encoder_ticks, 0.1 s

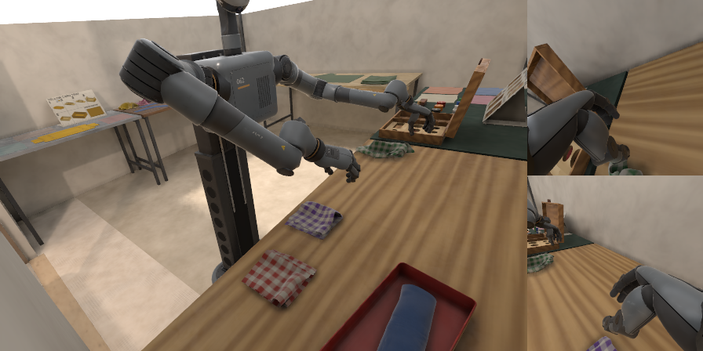R joints 96 75 -126 121 -38 -4 168, 463 -41 991, -15 49 -86, 92 39 6, 36, tips 17 21 124, 26 73 124, 6 73 125, -15 73 121. L joints 4 63 -11 94 27 -59 59, 575 557 931, 9 6 -99, -79 -60 -11, 50, tips 17 -13 124, 27 -80 125, 6 -80 124, -16 -80 121. Torso joints 705. Base. Camera 749 -716 1379, -58 66 -47, 78 61 -11
3139,2900,617,3426,1620,1999,3962,36,17,21,124,26,73,124,6,73,125,-15,73,121,2093,2767,1923,3117,2359,1382,2717,50,17,-13,124,27,-80,125,6,-80,124,-16,-80,121,705,0,0,2048

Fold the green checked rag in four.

3067,2931,671,3444,1654,1953,3943,35,16,21,123,26,73,124,6,72,124,-15,73,121,2112,2760,1914,3087,2357,1388,2715,50,17,-13,124,27,-80,125,6,-80,124,-16,-80,121,705,0,0,2048
